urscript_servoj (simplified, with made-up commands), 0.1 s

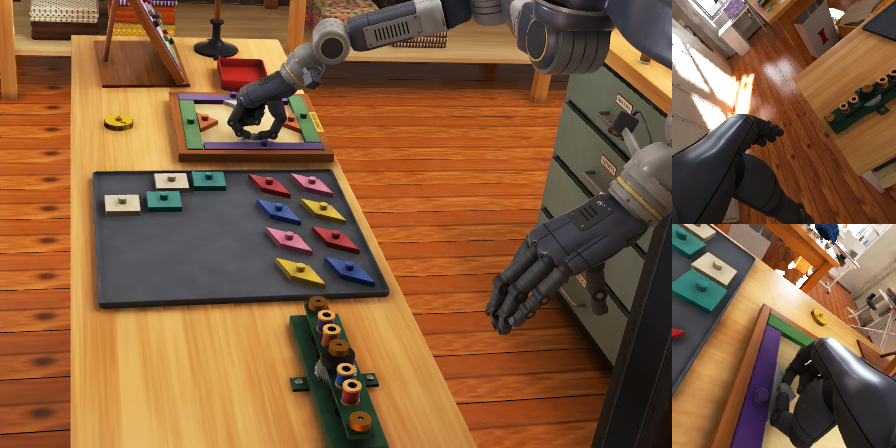R joints 87 84 -109 74 87 -29 3, 487 -556 18, 6 -1 -100, 97 -21 6, 2, tips 18 34 106, 19 58 108, 6 44 65, -10 41 58, -21 40 53. L joints -95 -67 143 126 80 -112 21, 335 347 252, 0 0 -100, -100 0 0, 96, tips 15 12 123, 21 -106 124, 4 -106 125, -13 -107 122, -28 -104 102. Torso joints 547. Base. Camera 812 1149 827, -25 -84 -49, -97 23 10
right: servoj([1.5108, 1.4634, -1.9072, 1.2998, 1.5167, -0.5119, 0.0522])
right: rq_move(250)
right: set_thumb([0.018, 0.034, 0.106])
right: set_index([0.019, 0.058, 0.108])
right: set_middle([0.006, 0.044, 0.065])
right: set_ring([-0.010, 0.041, 0.058])
right: set_little([-0.021, 0.040, 0.053])
left: servoj([-1.6522, -1.1675, 2.4898, 2.2038, 1.3902, -1.9583, 0.3679])
left: rq_move(0)
left: set_thumb([0.015, 0.012, 0.123])
left: set_index([0.021, -0.106, 0.124])
left: set_middle([0.004, -0.106, 0.125])
left: set_ring([-0.013, -0.107, 0.122])
left: set_little([-0.028, -0.104, 0.102])
set_torso([0.547])
set_base([0.000, 0.000, 0.0000])

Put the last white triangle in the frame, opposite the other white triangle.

right: servoj([1.5108, 1.4626, -1.9089, 1.3012, 1.5124, -0.5098, 0.0569])
right: rq_move(240)
right: set_thumb([0.017, 0.031, 0.106])
right: set_index([0.018, 0.060, 0.108])
right: set_little([-0.021, 0.041, 0.052])
set_base([0.000, 0.000, -0.0001])
